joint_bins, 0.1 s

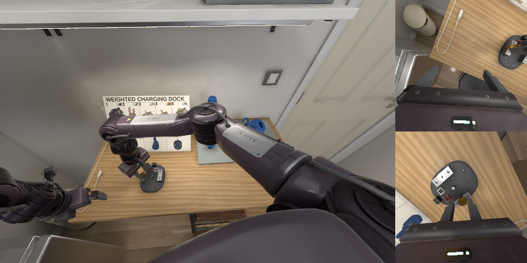R joints 79 -7 -96 56 -79 -7 116, 497 84 66, 1 0 -100, -60 80 0, 31. L joints 116 67 -131 128 -62 -14 146, 413 270 135, 24 0 -97, 0 -100 0, 110. Torso joints 864. Base. Camera 129 -27 673, 61 -27 -75, -40 -92 0

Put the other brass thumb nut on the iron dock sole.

138 143 122 149 133 136 132 73 129 128 128 128 127 129 128 255 126 128 128 128
